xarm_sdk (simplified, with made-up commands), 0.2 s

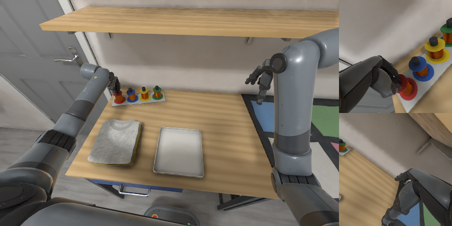R 553 -254 1094, 0 0 -100, 100 0 0, 96, tips 17 -13 122, 29 106 123, 6 107 125, -18 107 121. L 702 435 892, 1 0 -100, -100 -7 -1, 12, tips 16 -33 123, 25 -61 124, 6 -61 123, -14 -43 57. Base. Head 9 49. Camera 123 9 1402, 65 10 -75, 15 -99 0
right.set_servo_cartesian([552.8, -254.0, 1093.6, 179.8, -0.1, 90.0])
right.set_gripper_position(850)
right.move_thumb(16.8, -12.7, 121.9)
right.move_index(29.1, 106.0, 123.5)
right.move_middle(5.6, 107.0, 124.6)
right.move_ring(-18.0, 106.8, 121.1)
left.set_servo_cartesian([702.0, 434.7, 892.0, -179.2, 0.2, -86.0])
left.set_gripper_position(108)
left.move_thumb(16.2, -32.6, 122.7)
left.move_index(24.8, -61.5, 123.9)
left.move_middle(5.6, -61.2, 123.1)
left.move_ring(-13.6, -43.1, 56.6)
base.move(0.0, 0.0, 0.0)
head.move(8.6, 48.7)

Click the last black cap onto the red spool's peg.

right.set_servo_cartesian([556.1, -252.3, 1092.4, 180.0, 0.0, 90.0])
left.set_servo_cartesian([701.7, 435.6, 882.4, -180.2, 0.0, -86.0])
left.set_gripper_position(0)
left.move_thumb(19.5, -59.5, 111.8)
left.move_index(23.9, -48.0, 119.2)
left.move_middle(5.6, -48.3, 117.6)
left.move_ring(-13.5, -43.2, 56.6)
head.move(8.7, 48.7)
